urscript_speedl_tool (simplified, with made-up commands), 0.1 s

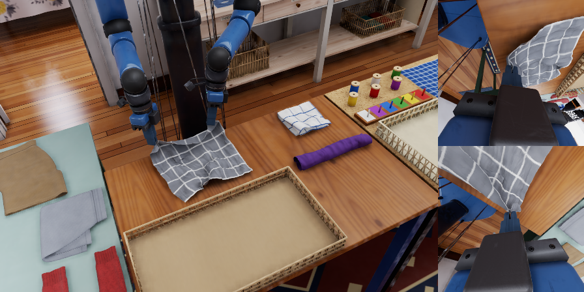R -280 778 840, 5 99 -11, -32 -9 -94, 2. L -84 778 925, -19 96 -21, 12 -19 -97, 2. Base. Camera 872, -5 70 72, 100 7 0

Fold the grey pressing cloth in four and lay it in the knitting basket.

right: speedl(in_tool([-0.059, -0.055, 0.036, 0.07, -0.07, 0.02]), a=5)
right: rq_move(255)
left: speedl(in_tool([-0.008, -0.074, 0.040, 0.11, -0.04, -0.03]), a=5)
left: rq_move(252)
set_base([0.000, 0.000, 0.00])
